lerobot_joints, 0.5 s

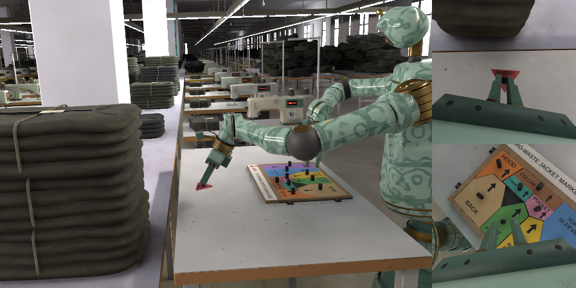R joints 94 37 -102 121 -115 60 -18, 394 -28 69, 2 47 -88, 100 -6 -1, 28. L joints 77 36 -68 73 75 -88 -105, 681 291 74, 47 12 -87, 24 -97 0, 13. Torso joints 311. Base. Camera 94 1424 491, 42 -88 -23, -91 -42 -3
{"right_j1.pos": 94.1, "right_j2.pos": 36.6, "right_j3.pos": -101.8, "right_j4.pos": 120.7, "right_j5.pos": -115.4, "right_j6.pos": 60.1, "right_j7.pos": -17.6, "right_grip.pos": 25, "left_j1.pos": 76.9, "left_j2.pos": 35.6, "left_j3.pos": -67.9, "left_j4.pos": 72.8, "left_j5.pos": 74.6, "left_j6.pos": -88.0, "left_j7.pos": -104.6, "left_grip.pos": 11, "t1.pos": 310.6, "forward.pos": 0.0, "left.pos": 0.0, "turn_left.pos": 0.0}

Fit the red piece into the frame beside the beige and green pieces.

{"right_j1.pos": 98.4, "right_j2.pos": 39.0, "right_j3.pos": -103.2, "right_j4.pos": 116.1, "right_j5.pos": -107.8, "right_j6.pos": 62.9, "right_j7.pos": -27.9, "right_grip.pos": 25, "left_j1.pos": 75.5, "left_j2.pos": 37.1, "left_j3.pos": -72.5, "left_j4.pos": 100.0, "left_j5.pos": 79.1, "left_j6.pos": -107.4, "left_j7.pos": -71.6, "left_grip.pos": 0, "t1.pos": 309.9, "forward.pos": 0.1, "left.pos": 0.0, "turn_left.pos": 0.0}
